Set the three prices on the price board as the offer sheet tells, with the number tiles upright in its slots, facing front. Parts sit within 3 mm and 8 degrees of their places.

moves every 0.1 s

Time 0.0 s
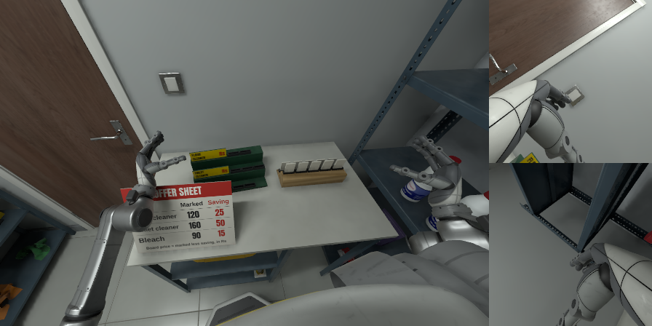C547 R616585338436484575576471558104t509490633i525612635m507613635r489613631e603623206 L440597360568483572573522436103t509510633i525388635m507387635r489387631e406641229

R499499499 L500499499
Ri499500500m500498500
Ri497500500m499479498r500489501
R500499498i494500500m498453484r499455493 L499499498
Ri493500499m500441458r499437468
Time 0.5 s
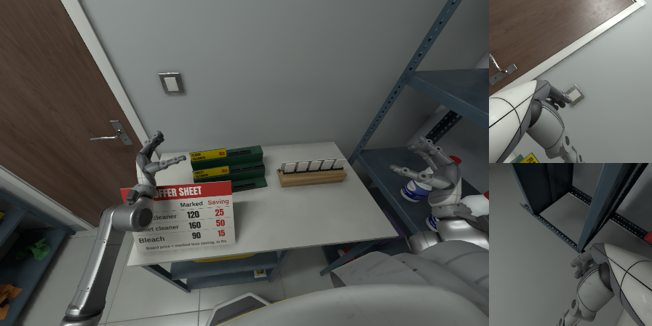C547 R616585338436484575576471558095t509490633i522612635m505589632r488597632e603623206 L440597360568483572573522436103t509510633i525388635m507387635r489387631e406641229

Rm501458454r500446443
Rm502482466r501475449
Rr501494476
Rm500498493r501499493
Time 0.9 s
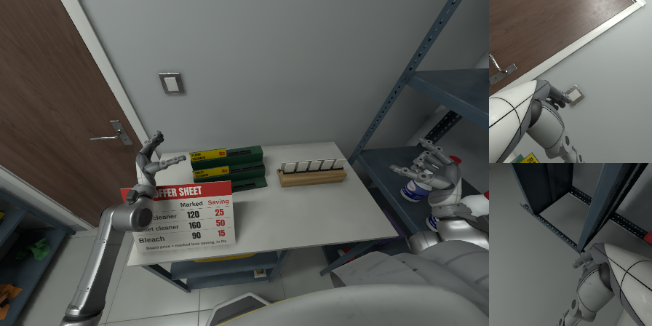C547 R616585338436484575576471558074t509490633i517612634m507547585r489543575e603623206 L440597360568483572573522436103t509510633i525388635m507387635r489387631e406641229

Rm500500495r501500497
hold
Rr500501498 Li498500500m499509500r500503500
Li496500500m499532493r499526500
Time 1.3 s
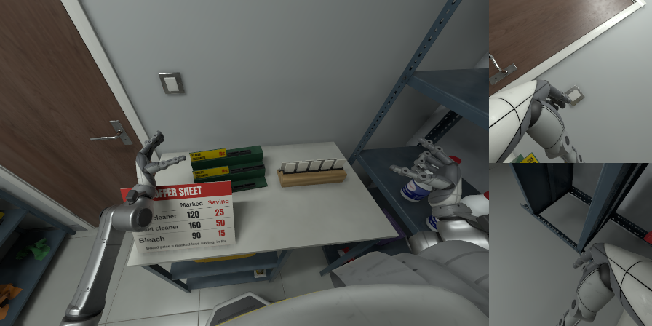C547 R616585338436484575576471558074t509490633i517612634m507547580r489543572e603623206 L440597360568483572573522436103t509510633i524387635m506393635r489389631e406641229

Li493500500m499556471r499558481
Li493500500m500552453r500563454
Lm502531454r501540446
Lr502514463
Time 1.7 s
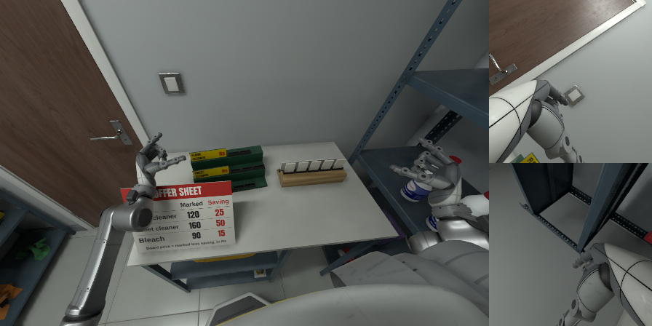C547 R616585338436484575576471558074t509490633i517612634m507547580r489544571e603623206 L440597359568483572573522436074t509510633i516388634m506452586r488456583e406641229

hold
Lm500501497r501500493
Lr500499495
Rt500502501i499498501 Lt500498501i500502501
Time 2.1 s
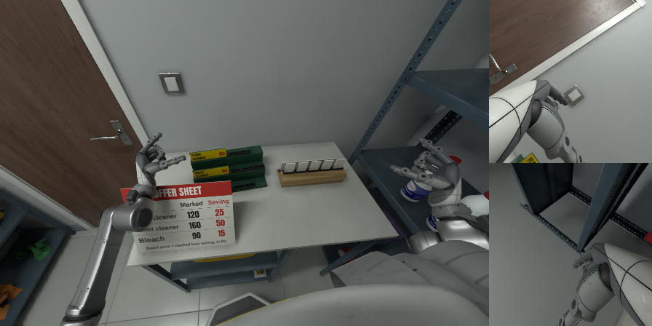C547 R616585338436484575576471558074t509490633i517612634m507547580r489544571e603623206 L440597360568483572573522436073t509510633i516388634m507453580r489457572e406641229

R498500504500500502500t501506501i499491502 L501499498500500502500t501494501i500509502
R497502512499499506500t501509501i499487502 L502497498499501506500t501491500i500512501
R494506524497498512500t501510500i500486500 L504493499497502510500t502490500i500513500
R489510535495497516500i500490499 L505488500495502515500t501493500i500510499
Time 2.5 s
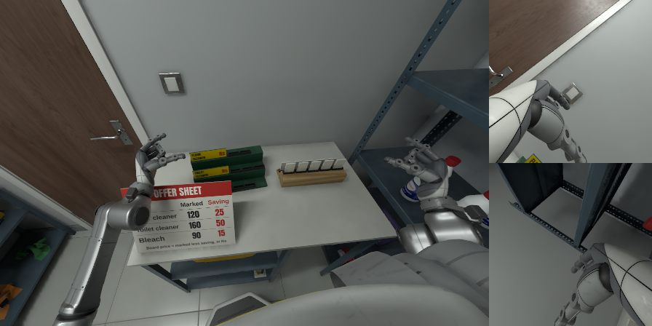C547 R614587346437478574578483561055t510501636i516597636m507547580r489544571e604625211 L441596360570493571570528434055t510499636i516402635m507453580r489457571e403640230

R483513543493496519500i500492500 L506484500494503519500i500509500
R478514546491495519500t500502498i500492500 L507482499494503521500t500498498i500510500
R473513546490494518500t501505500i500490500 L506484499493503522500t501495500i500511501
R469512544489494517500t501509500i500489500 L506488499493504522500t501492500i500511500
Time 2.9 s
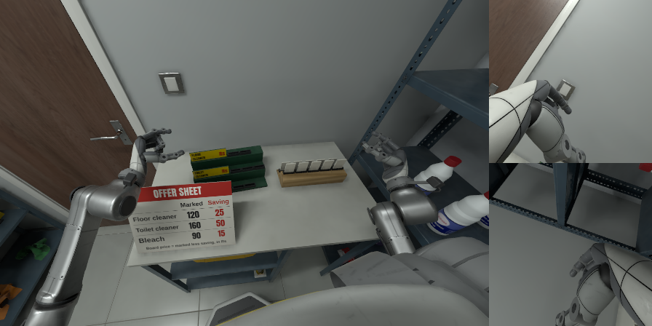C547 R605593365438469572573512567046t511505634i516586635m507547580r489544571e605631227 L444590360571522567556541428045t511495634i516415636m507453580r489457571e394634236

R465511541489493516500t501511500i500489500 L505492499493504522500t502490500i500511500
R461510538488492514500t502511500i500495500e508502539 L505494499493504523500t502489500i500505500
R459509535488491512500t502511500i500495500 L504495499493504523500t502490500i500504500
R457509533487490510500t501509500i500496500 L504495499493504522500t502490500i500502500
